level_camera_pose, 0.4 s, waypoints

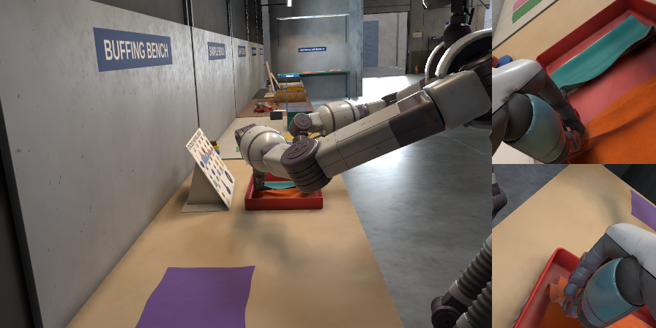R 217 516 1662, 1 100 0, -10 0 -100, 0, tips 23 51 152, 30 70 154, 6 72 154. L 25 513 1677, 0 100 0, -10 0 -99, 0, tips 21 -54 151, 29 -67 154, 6 -66 153. Base. Camera 586, -1 24 97, 100 5 0
R554629665501600500490500400000t500500500i500500500m500500500 L506628669500600500490500401000t500500500i500500500m500500500 B500500500

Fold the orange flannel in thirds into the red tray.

R555631669501600500490500400000t500511496i500492497m500495498 L507631672499600500490500401000t502490496i500508497m501502498
